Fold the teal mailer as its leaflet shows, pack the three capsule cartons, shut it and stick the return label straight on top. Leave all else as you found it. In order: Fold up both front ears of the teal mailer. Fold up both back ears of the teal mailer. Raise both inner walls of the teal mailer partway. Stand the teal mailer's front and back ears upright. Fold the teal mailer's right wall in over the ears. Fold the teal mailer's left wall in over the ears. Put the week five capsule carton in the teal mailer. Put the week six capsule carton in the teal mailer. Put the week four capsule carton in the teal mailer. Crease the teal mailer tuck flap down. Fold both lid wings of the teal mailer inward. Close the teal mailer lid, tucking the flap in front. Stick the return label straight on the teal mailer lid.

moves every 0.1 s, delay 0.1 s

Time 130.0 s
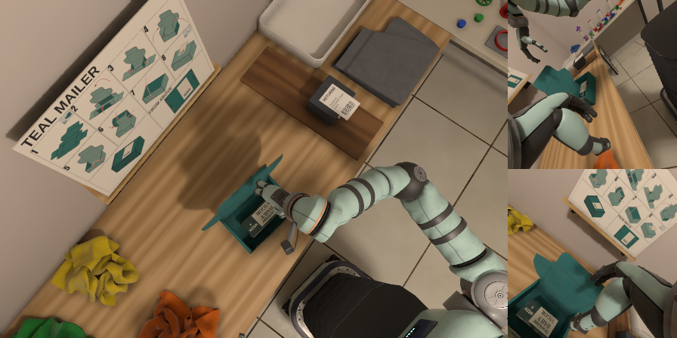C577 R510718279494600494433501574065t512500604i518578605m503578605e590708288 L489751188500600500469500405039t513487605i517435606m504435605e498681101

R496499506t500507500i499492500m500493500 L502501514501500499500
R486500516t500512500i500487500m500488500 L503505534502499498500
R480502523t500512500i500487500m500488500 L501507546503498497500
R478503525t500510500i500495500m500495500 L500507549504497496500
R479502524t500504500i500496500m500495500 L502506549504497497500
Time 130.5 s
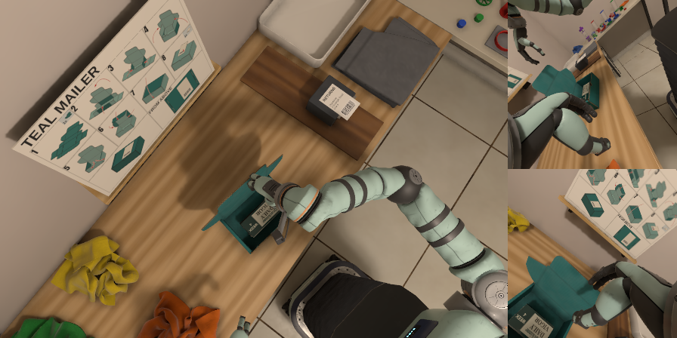C577 R504719285495600493433502574045t512510605i518567605m503568605e587709286 L490754200504600502470503405039t513487605i517435606m504435605e485698106

R482501523500501501500t500503500m500497500 L504506549504498497500e476542543
R489499516i500497500m500498500 L504506548504498497500
Rt500499500i500499500m500499500 L503506548504498498500
Rt500501500 L503506548504498498500
L503507548504498497500
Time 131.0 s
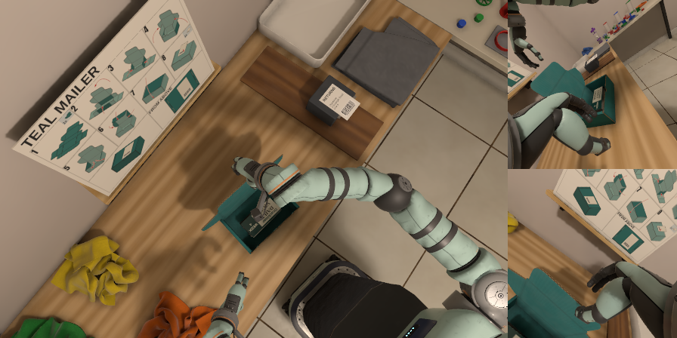C577 R496720295495600493434502575036t512514605i518563605m503563605e582708281 L491759230511599509475512404039t513487605i517435606m504435605e473724134

L502513543503498497500
L502520535503498498500
L502527522
L502531509
L502522502
